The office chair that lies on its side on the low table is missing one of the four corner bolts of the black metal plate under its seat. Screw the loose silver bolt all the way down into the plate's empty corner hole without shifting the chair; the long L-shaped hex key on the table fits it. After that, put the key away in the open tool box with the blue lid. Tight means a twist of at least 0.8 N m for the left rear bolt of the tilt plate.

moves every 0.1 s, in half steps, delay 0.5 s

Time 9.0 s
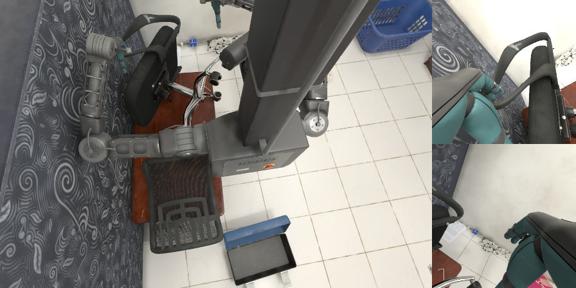C570 R504696465500600500485500599096t515488623i521606624m504606625r487607622e592682425 L407719426500600500516501401096t515512623i521394624m504394625r487393622e393721329

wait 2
Ri501500500r500489501
Ri502500500m501500500r500458494
Rm502500500r502436467
Rm502500500r503448447
Ri501500500r502476456
Rr501496478
Rr500499493
Rr500500495
hold
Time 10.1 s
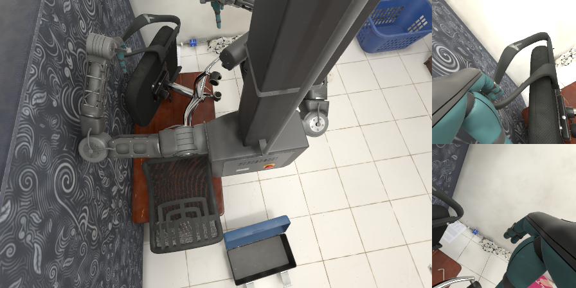C570 R504696465500600500485500599096t515488623i523605624m505606625r488564615e592682425 L407719426500600501516501401096t515512623i521394624m504394625r487393622e393721329

R496504498497498503500
R492512494492496506500
R487520490488496510500e508510506
R483526486483494514500e512512508
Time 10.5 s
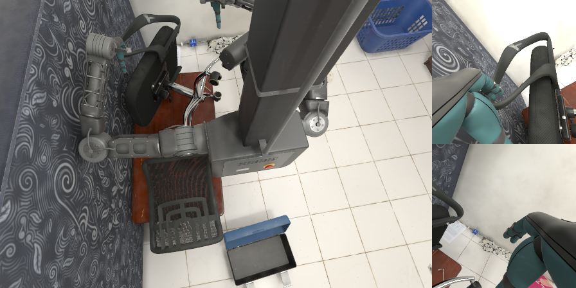C570 R504696465500600500485500599096t515488623i524605624m506606625r490539570e592682425 L407719426500600501516501401096t515512623i521394624m504394625r487393622e393721329

R478532480479492518500e515518511
R474538475472490523500e520526515
R470540468466490528500e524534516
R468538459460492533500e525536518
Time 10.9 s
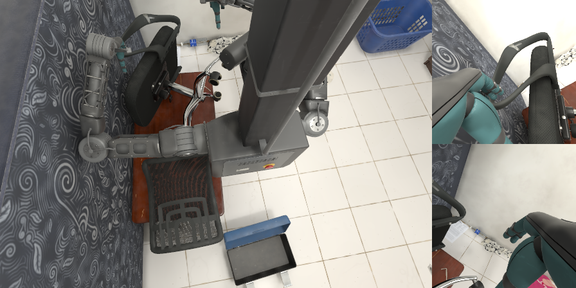C570 R503697465498600498484501599096t515488623i524605624m506606625r490540566e592683426 L407719426500600501516501401096t515512623i521394624m504394625r487393622e393721329

R466534450453494537500e528540518
R468526446447496539500e533544517
R469520445441498542500e533550517
R472506442435502544500e537554516
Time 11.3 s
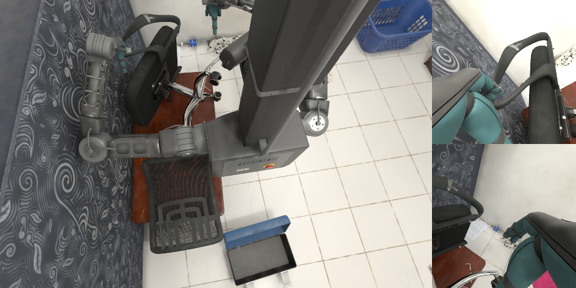C570 R499704460486598484477513597096t515488623i524605624m506606625r490540566e595686428 L407719426500600501516501401096t515512623i521394624m504394625r487393622e393721329

R478494446428506548500e538556515
R483482454422510547500e542562512
R491470468414514546500e542568509
R500460484408520543500e544568505
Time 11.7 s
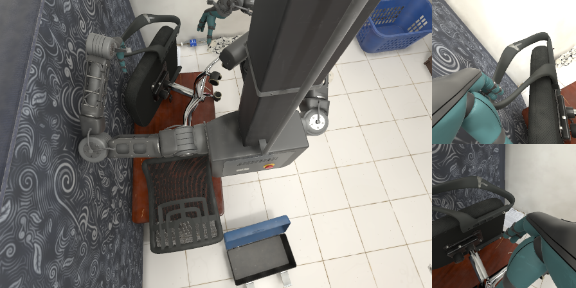C570 R491710450465581454467535588096t515488623i524605624m506606625r490540566e600694431 L407719426500600501516501401096t515512623i521394624m504394625r487393622e393721329

R509458508403524540500e551566499
R517462530397528536500e549568496
R527472553393530535500e550570492
R536488574389532530500e551568486
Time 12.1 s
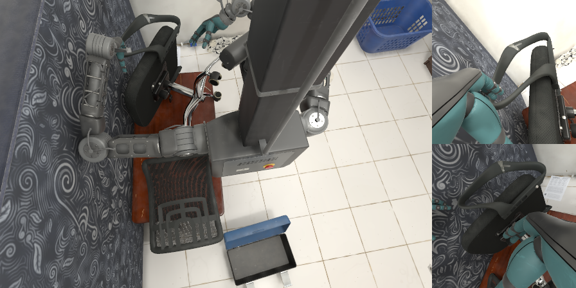C570 R485708438443536427454559566096t515488623i524605624m506606625r490540566e608705434 L407719426500600501516501401096t515512623i521394624m504394625r487393622e393722329

R543512592386534523500e551566480
R549540602384536517500e549564477
R556568604382536512500e554562471
R561604600383536507500e553562466
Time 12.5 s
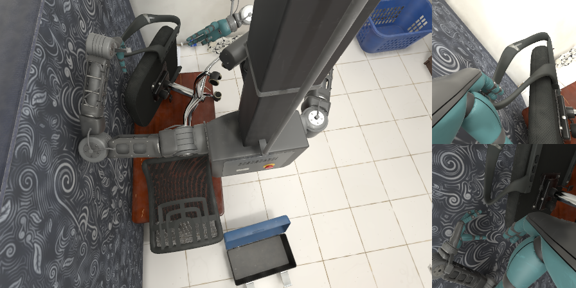C570 R485697438430468436441576528096t515488623i524605624m506606625r490540566e617719434 L407719426500600501516501401096t515512623i521394624m504394625r487393622e393721329

R562630586383536501500
R564656567385534497500
R567672540387534493500e545544460
R570684512389532489500e545540457
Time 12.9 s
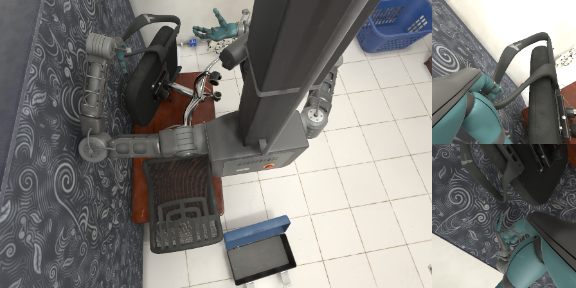C570 R495699461432427508427565480096t515488623i524605624m506606625r490540566e630735429 L407719426500600501516501401096t515512623i521394624m504394625r487393622e393722329

R570688481392528483500e542534457
R571682454397524482500e541524458
R569672429402522480500e539520459
R568654409407520479500e535516460
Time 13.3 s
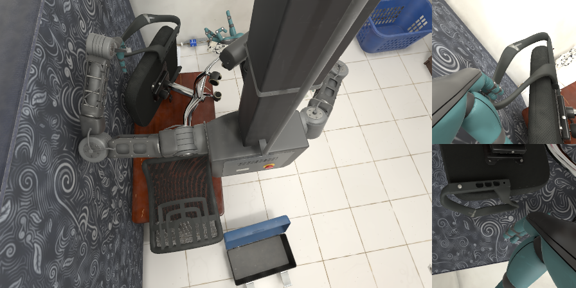C570 R507723479442454568419541458096t515488623i524605624m506606625r490540566e638742424 L407719426500600501516501401096t515512623i521394624m504394625r487393622e393721329

R565634394413516477500e532512463
R563614382419512474500e529508466
R559594380425510476500e526506468
R556574383432508478500e522504471
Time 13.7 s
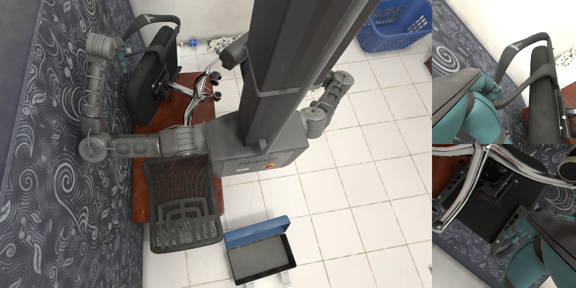C570 R522763477459521589412514455096t515488623i524605624m506606625r490540566e647750415 L407719426500600501516501401096t515512623i521394624m504394625r487393622e393722329

R551556390440506478500e518506475
R545540397446502480500
R538528411455502483500
R532518426463502487500
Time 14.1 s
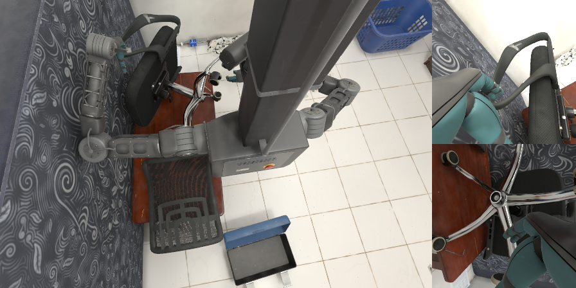C570 R537794455476575562407502462096t515488623i524605624m506606625r490540566e654753407 L407719426500600501516501401096t515512623i521394624m504394625r487393622e393721329

R528512440470500489500
R520506455478498492500
R512504474488500495500
R505502488495500497500
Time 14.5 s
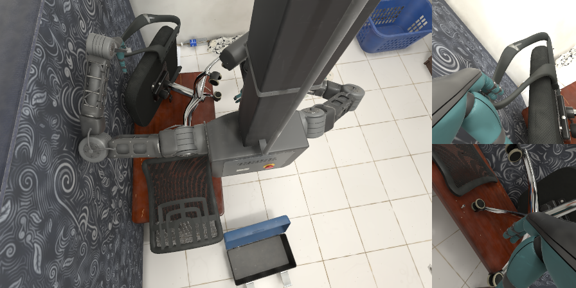C570 R548808430491597525406500466096t515488623i524605624m506606625r490540566e658753401 L407719426500600501516501401096t515512623i521394624m504394625r487393622e393721329

hold
hold
R496500501t500501500i500499500m500499500
R485506497t500512501i500485501m500488500
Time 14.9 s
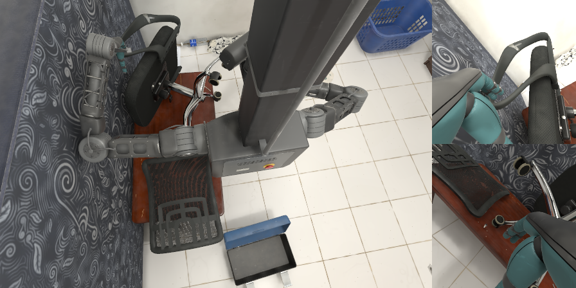C570 R554811416499600503406500467096t515488623i524605624m506606625r490540566e660752398 L407719426500600501516501401096t515512623i521394624m504394625r487393622e393721329

R467514491i500485501
R449524486t500514501i500487500m500488500
R436528480t500511500i500489500m500488500
R432530478t500513500i500488500m500488500
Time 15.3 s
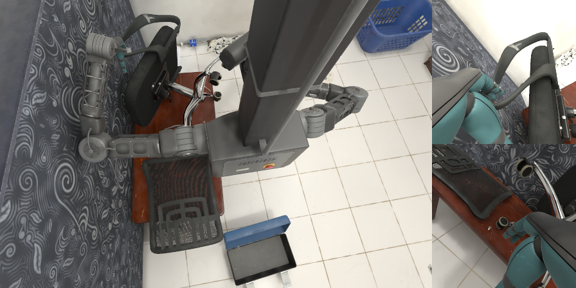C570 R554811415500600500406500467096t515488623i524605624m506606625r490540566e660753398 L407719426500600501516501401096t515512623i521394624m504394625r487393622e393721329

R432530478t500513500i500488500m500488500
R434530480t500512500i500488500m500488500
R434530480t500510500i500488500m500488500
R432530478t500509500i500495500m500488500
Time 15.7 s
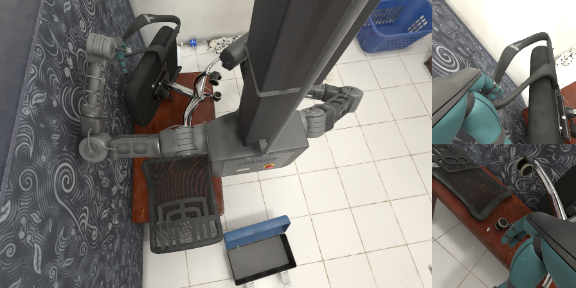C570 R549813413500600500406500467077t515500624i524590625m506594625r490540566e656757401 L407719426500600501516501401096t515512623i521394624m504394625r487393622e393721329

R432530478t500508500i500495500m500495500
R432530478t500503500i500498500m500496500
R434530480t500503500
R434530480t500505499i500497499m500495499r500500499
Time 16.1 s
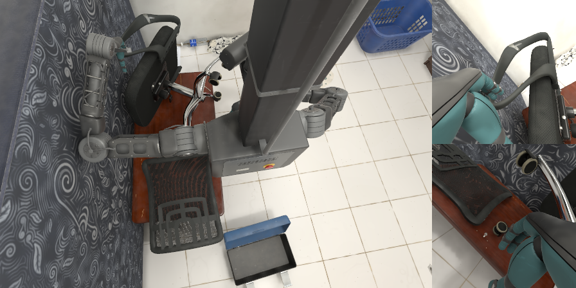C570 R535820409500600500406500467048t515515624i524576625m506580625r490540566e645767406 L407719426500600500516501401096t515512623i521394624m504394625r487393622e393721329

R432530478498502501500t500501500i500499500m500499500
R432530478i500501500
R432532478t500499500i500501500
R434530480i500501500r500500501
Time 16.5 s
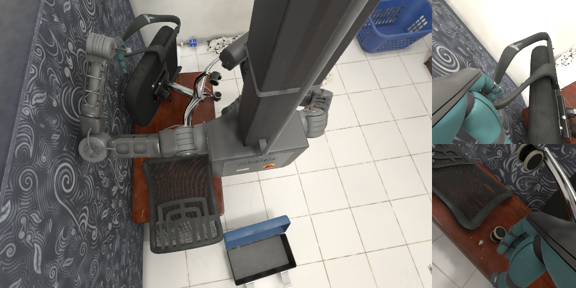C570 R521826405500600500406500467029t515524625i524568626m506570626r490540566e632775409 L407719426499600500516501401096t515512623i521394624m504394625r487393622e393721329

R435530481
R443526482
R456520485
R475510492
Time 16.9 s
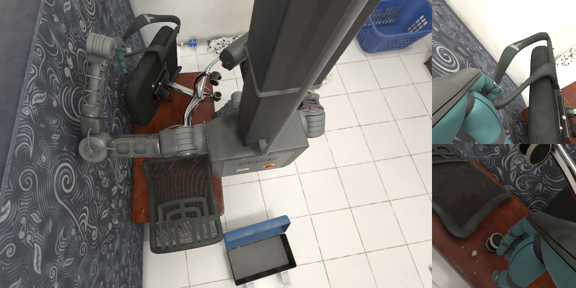C570 R507832401500600500405500467025t515526624i524567625m506567625r490540566e618782409 L407719426499600500516501401096t515512623i521394624m504394625r487393622e393721329

hold
hold
hold
R506532498
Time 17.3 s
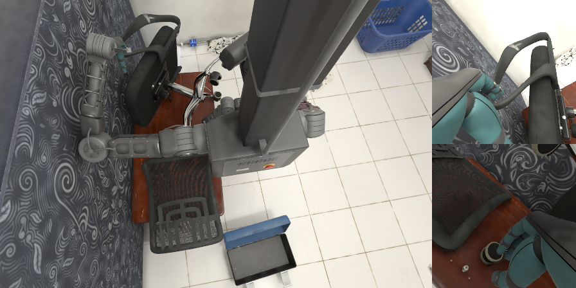C570 R494839397500600500406500467026t515526624i524568625m506567625r490540566e605786408 L406719426499600500516501401096t515512623i521394624m504394625r487393622e393721329

R512566493
R518586490
R515580490
R509552495
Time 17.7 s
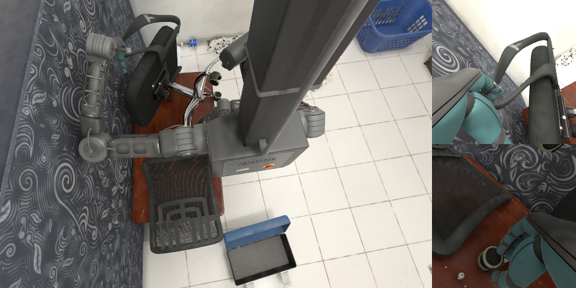C570 R491840396500600500406500467026t515526624i524568625m506567625r490540566e602787408 L407719426500600501516501401096t515512623i521394624m504394625r487393622e393721329

hold
hold
hold
R507514486
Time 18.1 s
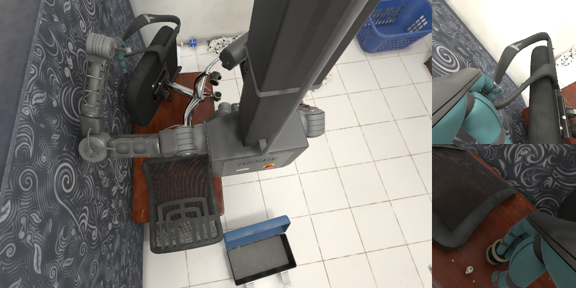C570 R493851395500600500406500467026t515526624i524568625m506567625r490540566e604790404 L407719426500600501516501401096t515512623i521394624m504394625r487393622e393721329

R512528471
R513538468
R509540477
R504534489
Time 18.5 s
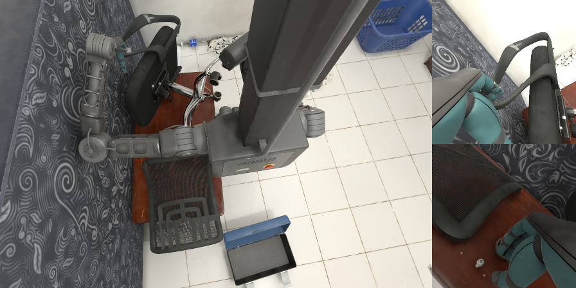C570 R494857394500600500406500467026t515526624i524568625m506567625r490540566e604791403 L406719426500600501516501401096t515512623i521394624m504394625r487393622e393721329

R500526497
R500518500
R498514501
R498508501
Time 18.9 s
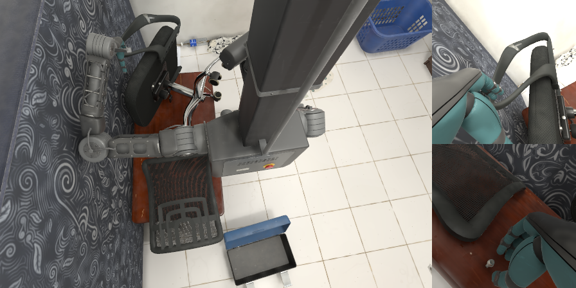C570 R496863389500600500406500467026t515526624i524568625m506567625r490540566e605793399 L407719426500600501516501401096t515512623i521394624m504394625r487393622e393721329

R500508503
Rm500501500
hold
hold
